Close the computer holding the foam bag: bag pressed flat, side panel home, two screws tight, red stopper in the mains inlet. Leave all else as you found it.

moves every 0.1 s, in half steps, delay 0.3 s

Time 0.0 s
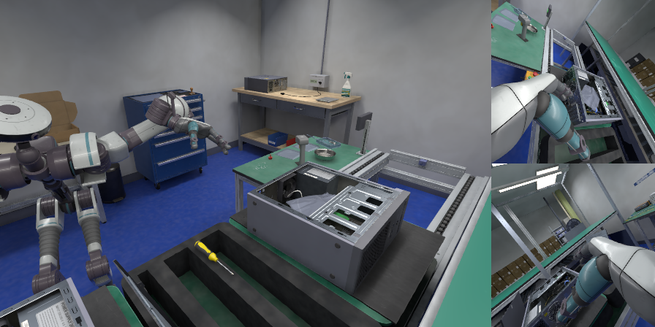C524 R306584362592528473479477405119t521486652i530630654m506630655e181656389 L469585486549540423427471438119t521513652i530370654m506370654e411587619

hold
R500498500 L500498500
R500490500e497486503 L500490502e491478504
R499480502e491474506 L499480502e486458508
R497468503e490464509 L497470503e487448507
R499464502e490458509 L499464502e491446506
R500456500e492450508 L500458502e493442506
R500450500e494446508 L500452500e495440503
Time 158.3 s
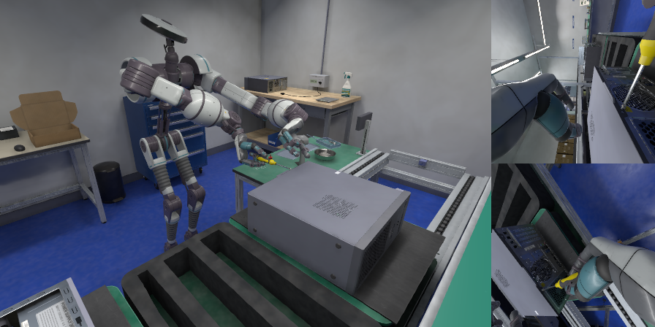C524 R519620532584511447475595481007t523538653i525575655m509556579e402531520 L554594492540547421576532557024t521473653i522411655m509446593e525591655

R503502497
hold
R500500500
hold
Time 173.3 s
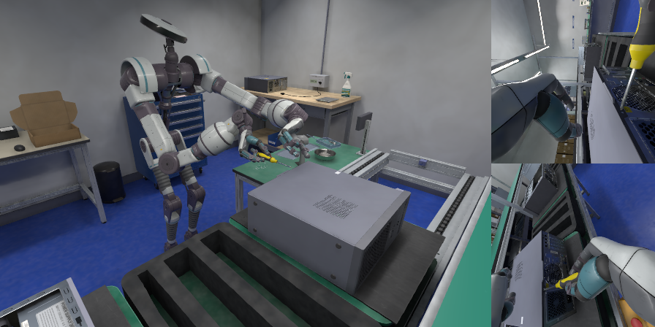C524 R519615531577527442439558446007t522538653i525575655m509556579e402647585 L554594492540547421576532557024t521473653i522411655m509446593e525591655

hold
hold
hold
hold
hold
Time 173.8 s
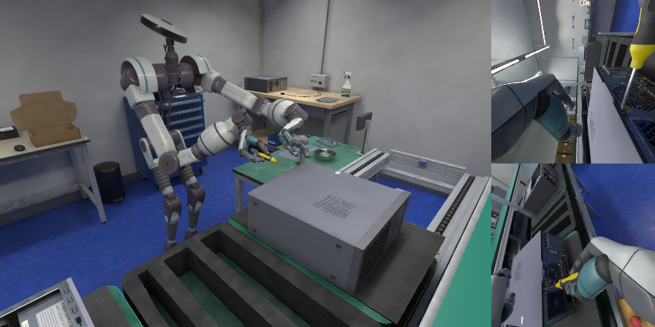C524 R520615531577528442439558446007t522538653i525575655m509556579e403647585 L554594492540547421576532557024t521473653i522411655m509446593e525591655

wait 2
R489504513502502493500
R476506529505504488500
R464506546510502483500e472528536
R459500558516500481500e469528541
R461494564522492488500e478524541
R465484563527486493500e488516532
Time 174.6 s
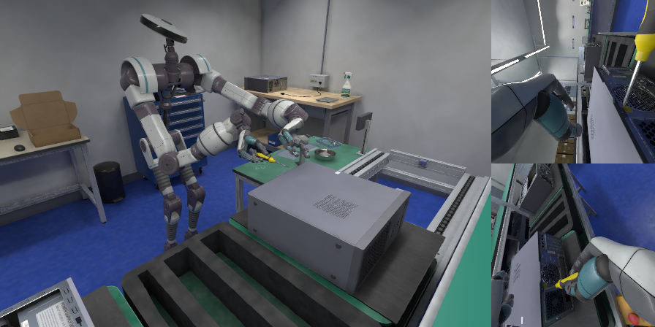C524 R516616535577525442441563449007t522538653i525575655m509556579e399650590 L554595492540547421576532557024t521473653i522411655m509446593e525591655

R467482562528482497500e491508515
R468480560528482497500e495504512
R472482551524484498500e496502501
R478486541520486499500e500500500
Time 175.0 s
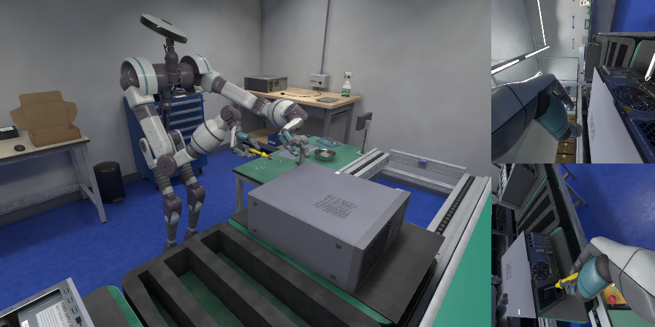C524 R508614549583527452450576457007t522538653i525575655m509556579e395654597 L554594492540547421576532557024t521473653i522411655m509446593e525591655

R485490531514490498500e499500496
R491492521510494499500e499498490
R495496512506496500500e499498490
hold
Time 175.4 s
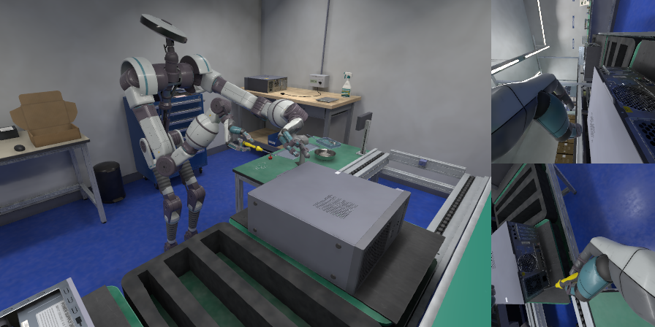C524 R503612560588532466456583465007t522538653i525575655m509556579e394655598 L554594492540547421576532557024t521473653i522411655m509446593e525591655

hold
hold
hold
hold
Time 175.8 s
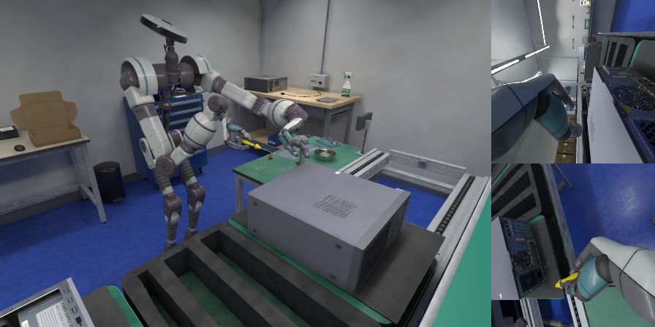C524 R502611562589533469457584467007t522538653i525575655m509556579e394654596 L554594492540547421576532557024t521473653i522411655m509446593e525591655

hold
R502498491499496504500 L507498519499496504500
R503498481500492508500 L517496541496492509500
R507496469499488513500 L529494565493488514500
R507496465498486515500 L532494576492486517500
R509494465498486515500 L532492576492484517500
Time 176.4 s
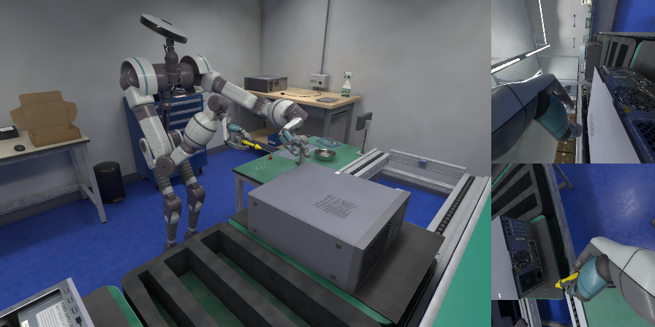C524 R502611560589536471456583466007t522538653i525575655m509556579e395653594 L555594496541547422573535559024t521473653i522411655m509446593e527591660

R508496467498488515500e538490519 L529492571492486517500
R507494465498488515500e566498588 L529496571492486517500
R507498465498486517500e581492615 L533498578492484518500
R509498465499486519500e581478599 L533498578491480521500e510508580
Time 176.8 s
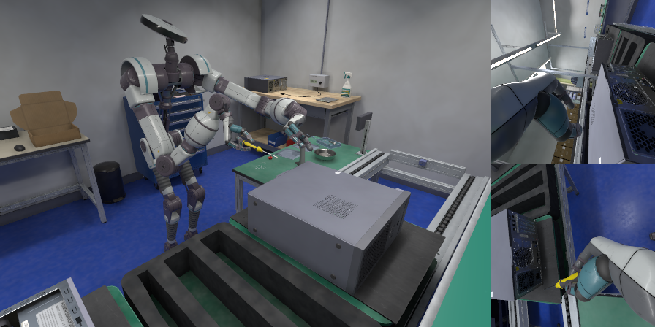C524 R504610553587545479451577460007t523538653i525575655m509556579e400650590 L562592511544548424561546564024t521473653i522411655m509446593e532593677

R509498465499488519500e575470574 L525510564490480523500e486548559
R509500463496488517500e568466555 L513524544488478526500e461592533
R508498459496488517500e561464538 L510528532488476526500
R508496459496488517500e558462524 L509532529488474526500e414636487
